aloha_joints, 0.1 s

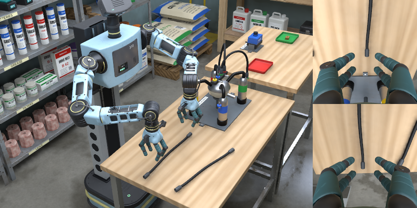R joints 60 55 -57 92 73 -98 31, 508 -318 105, 0 0 -100, 100 -1 0, 45, tips 19 -30 131, 19 30 131, -19 30 131, -19 -30 131. L joints 73 4 -73 68 69 -97 60, 510 -26 105, 0 0 -100, -100 1 0, 44, tips 19 30 131, 19 -30 131, -19 -30 131, -19 30 131. Torso joints 661. Base. Camera 1308 -1325 1179, -51 67 -54, 81 58 -5
[1.280, 0.064, -1.280, 1.187, 1.198, -1.699, 1.046, 0.39, 0.019, 0.030, 0.131, 0.019, -0.030, 0.131, -0.019, -0.030, 0.131, -0.019, 0.030, 0.131, 1.045, 0.958, -0.992, 1.598, 1.275, -1.709, 0.542, 0.40, 0.019, -0.030, 0.131, 0.019, 0.030, 0.131, -0.019, 0.030, 0.131, -0.019, -0.030, 0.131, 0.661, 0.000, 0.000, 0.000]

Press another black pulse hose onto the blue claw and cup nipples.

[1.271, 0.052, -1.287, 1.174, 1.189, -1.686, 1.046, 0.34, 0.019, 0.025, 0.131, 0.019, -0.025, 0.131, -0.019, -0.026, 0.131, -0.019, 0.025, 0.131, 1.030, 0.969, -0.993, 1.602, 1.273, -1.693, 0.536, 0.35, 0.019, -0.026, 0.131, 0.019, 0.025, 0.131, -0.019, 0.025, 0.131, -0.019, -0.026, 0.131, 0.660, 0.000, 0.000, 0.000]
